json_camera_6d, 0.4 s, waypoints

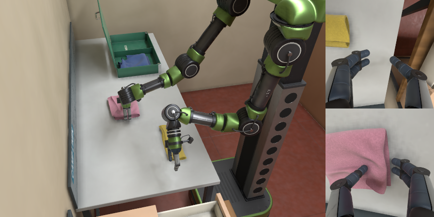R -208 26 1704, -5 64 77, 23 76 -61, 54, tips 0 -36 146, 12 34 147, -12 35 146. L 53 245 1345, 2 83 55, 20 54 -82, 45, tips 0 32 146, 12 -31 147, -12 -31 147. Base. Camera 1953, 1 -76 -65
{"right": {"position": [-0.208, 0.026, 1.704], "rotation": [0.972, -0.144, 0.184, 0.228, 0.758, -0.611], "gripper": 0.054, "thumb": [0.000, -0.036, 0.146], "index": [0.012, 0.034, 0.147], "middle": [-0.012, 0.035, 0.146]}, "left": {"position": [0.053, 0.245, 1.345], "rotation": [0.980, -0.122, 0.156, 0.198, 0.538, -0.820], "gripper": 0.045, "thumb": [0.000, 0.032, 0.146], "index": [0.012, -0.031, 0.147], "middle": [-0.012, -0.031, 0.147]}, "base": [0.000, 0.000, 0.000]}

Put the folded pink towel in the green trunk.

{"right": {"position": [-0.208, 0.031, 1.710], "rotation": [0.972, -0.144, 0.184, 0.228, 0.758, -0.611], "gripper": 0.054, "thumb": [0.000, -0.035, 0.146], "index": [0.012, 0.034, 0.147], "middle": [-0.012, 0.035, 0.147]}, "left": {"position": [0.053, 0.245, 1.345], "rotation": [0.980, -0.122, 0.156, 0.197, 0.538, -0.820], "gripper": 0.045, "thumb": [0.000, 0.031, 0.146], "index": [0.012, -0.031, 0.147], "middle": [-0.012, -0.030, 0.147]}, "base": [0.000, 0.000, 0.000]}
